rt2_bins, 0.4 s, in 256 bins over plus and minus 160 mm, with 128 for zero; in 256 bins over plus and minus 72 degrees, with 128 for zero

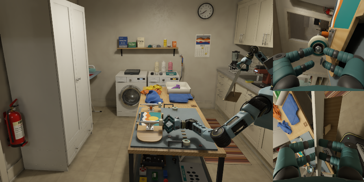R 483 -418 411, 42 13 -90, -86 -27 -44, 0, tips 19 -7 107, 19 5 107, -19 6 107, -19 -7 108. L 594 481 103, 71 71 0, 13 -13 -98, 19, tips 19 18 109, 19 -18 109, -19 -18 109, -19 17 109. Base. Camera -370 1493 738, 75 -60 -26, -63 -78 -1

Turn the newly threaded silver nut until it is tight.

0 128 128 128 128 128 128 255 128 128 128 128 128 128 128 128 128 128 128 128 134 123 120 70 77 143 210 128 128 128 128 128 128 128 128 128 128 128 128 128 128 128
